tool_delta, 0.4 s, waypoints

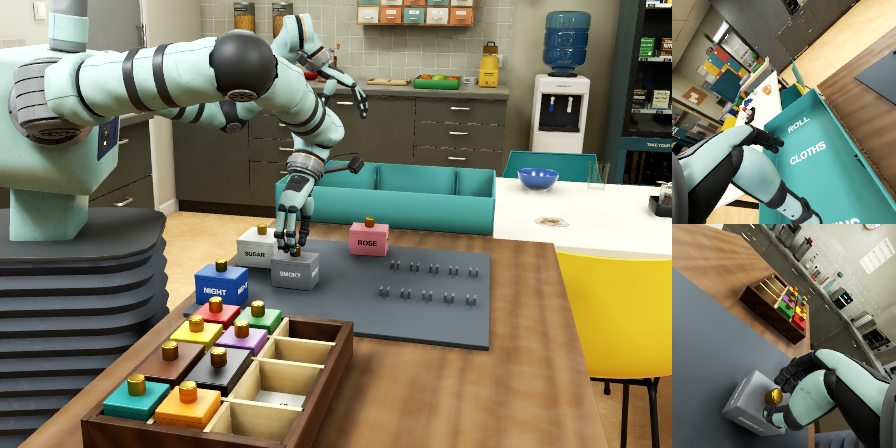R -63 355 1081, 0 100 0, -47 0 -88, 26, tips 13 19 104, 20 58 105, 5 58 106. L 15 198 1544, 0 100 0, -99 0 -12, 81, tips 13 10 103, 18 -89 104, 3 -90 105. Base. Camera 438, 0 28 96, 100 -1 0

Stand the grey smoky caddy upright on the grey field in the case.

R500500508500500500487t500505500i500492500m500491500 L500500500 B500500500
